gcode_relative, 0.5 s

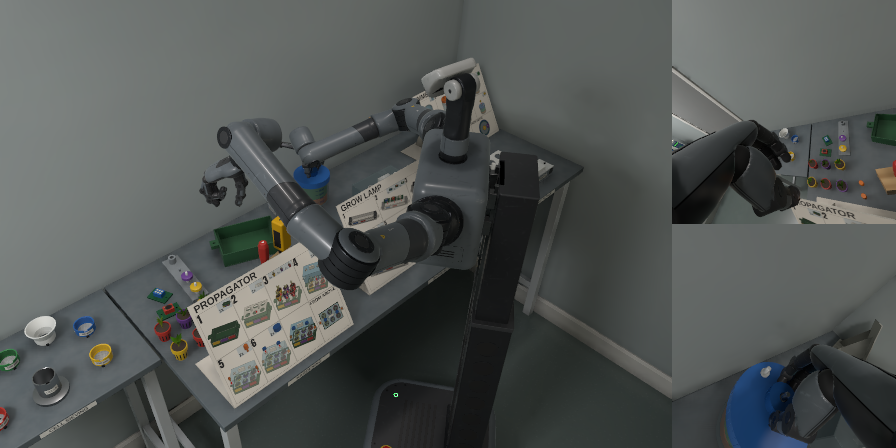R 539 -477 130, 3 -1 -100, -17 -99 1, 34, tips 15 21 123, 26 72 125, 6 72 124, -14 43 56. L 549 211 511, 0 0 -100, -100 -1 0, 33, tips 17 -22 124, 26 -72 125, 6 -71 124, -13 -40 67. Base. Camera 48 1256 1366, 17 -75 -64, -98 -22 -1

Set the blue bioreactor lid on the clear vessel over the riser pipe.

T1 G91 G1 X0.4 Y1.0 Z18.5 A0.0 B0.1 C0.5 S40.7
T1 M100 (thumb) -3.0 -31.1 7.3
T1 M100 (index) 1.1 17.3 3.1
T1 M100 (middle) 0.0 14.5 3.3
T2 G91 G1 X0.2 Y0.6 Z0.4 A0.0 B0.0 C0.0 S32.8
M100 (base) -0.1 0.0 -0.1
